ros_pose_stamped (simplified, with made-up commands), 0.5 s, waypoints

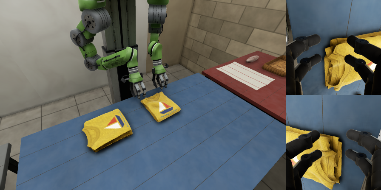R 341 -85 59, 42 -1 -91, -90 -5 -42, 40, tips 18 -28 147, 18 28 147, -18 28 147, -18 -28 146. L 334 97 59, 43 -1 -90, 90 4 43, 40, tips 18 28 146, 18 -28 146, -18 -28 147, -18 28 147. Base. Camera 872 -390 612, -63 40 -67, 52 86 2
right_pose: {position: {x: 0.3411, y: -0.0852, z: 0.0595}, orientation: {x: -0.706, y: 0.674, z: -0.159, w: 0.148}}
right_gripper: {position: 0.0402}
right_thumb: {thumb_x: 0.0184, thumb_y: -0.0281, thumb_z: 0.1466}
right_index: {index_x: 0.0184, index_y: 0.0281, index_z: 0.1465}
right_middle: {middle_x: -0.0184, middle_y: 0.0281, middle_z: 0.1466}
right_ring: {ring_x: -0.0184, ring_y: -0.0282, ring_z: 0.1462}
left_pose: {position: {x: 0.3338, y: 0.0971, z: 0.0593}, orientation: {x: 0.675, y: 0.705, z: 0.149, w: 0.160}}
left_gripper: {position: 0.0403}
left_thumb: {thumb_x: 0.0182, thumb_y: 0.0284, thumb_z: 0.1465}
left_index: {index_x: 0.0184, index_y: -0.0279, index_z: 0.1465}
left_middle: {middle_x: -0.0184, middle_y: -0.0282, middle_z: 0.1465}
left_ring: {ring_x: -0.0184, ring_y: 0.0280, ring_z: 0.1466}
base: {forward: 0.0000, left: 0.0000, turn_left: 0.000}

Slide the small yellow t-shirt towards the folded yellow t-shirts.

right_pose: {position: {x: 0.3469, y: -0.0911, z: 0.0955}, orientation: {x: -0.718, y: 0.685, z: -0.089, w: 0.086}}
right_gripper: {position: 0.0503}
right_thumb: {thumb_x: 0.0184, thumb_y: -0.0325, thumb_z: 0.1466}
right_index: {index_x: 0.0184, index_y: 0.0332, index_z: 0.1465}
right_middle: {middle_x: -0.0184, middle_y: 0.0335, middle_z: 0.1466}
right_ring: {ring_x: -0.0184, ring_y: -0.0326, ring_z: 0.1462}
left_pose: {position: {x: 0.3390, y: 0.1057, z: 0.0933}, orientation: {x: 0.687, y: 0.716, z: 0.085, w: 0.092}}
left_gripper: {position: 0.0504}
left_thumb: {thumb_x: 0.0182, thumb_y: 0.0334, thumb_z: 0.1465}
left_index: {index_x: 0.0184, index_y: -0.0334, index_z: 0.1465}
left_middle: {middle_x: -0.0184, middle_y: -0.0335, middle_z: 0.1465}
left_ring: {ring_x: -0.0184, ring_y: 0.0334, ring_z: 0.1466}
base: {forward: 0.0008, left: 0.0000, turn_left: 0.000}
